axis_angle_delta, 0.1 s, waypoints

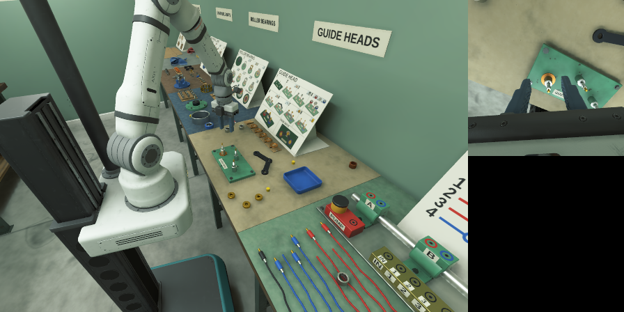R 369 317 130, 0 0 -100, 66 -75 0, 45. Base. Camera 222 -574 637, 15 79 -59, 97 -23 -6

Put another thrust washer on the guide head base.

position: 7.7 7.2 0.1; rotation: -0.03 -0.15 -0.99 0.9
base: 0.0 0.0 0.0
